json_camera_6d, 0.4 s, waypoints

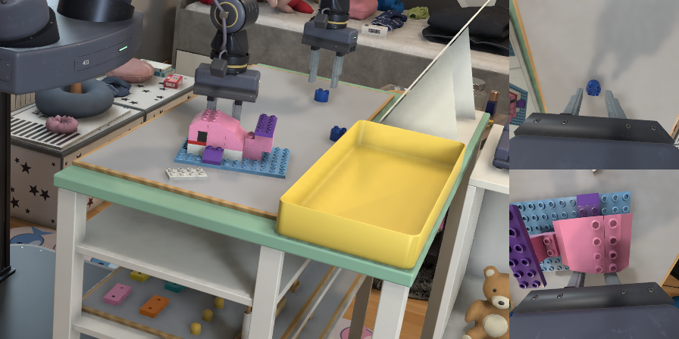R -60 -65 1537, -12 92 37, -99 -15 6, 31. L 152 -200 1878, -12 92 37, -88 -27 39, 42. Base. Camera 545, 12 -92 -37
{"right": {"position": [-0.060, -0.065, 1.537], "rotation": [-0.105, 0.355, -0.929, -0.988, -0.146, 0.055], "gripper": 0.031}, "left": {"position": [0.152, -0.200, 1.878], "rotation": [-0.457, 0.281, -0.844, -0.882, -0.267, 0.389], "gripper": 0.042}, "base": [0.000, 0.000, 0.000]}

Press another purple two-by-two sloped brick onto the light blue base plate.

{"right": {"position": [-0.060, -0.066, 1.539], "rotation": [-0.104, 0.355, -0.929, -0.987, -0.150, 0.053], "gripper": 0.000}, "left": {"position": [0.152, -0.196, 1.879], "rotation": [-0.479, 0.268, -0.836, -0.869, -0.278, 0.409], "gripper": 0.042}, "base": [0.000, 0.000, 0.000]}
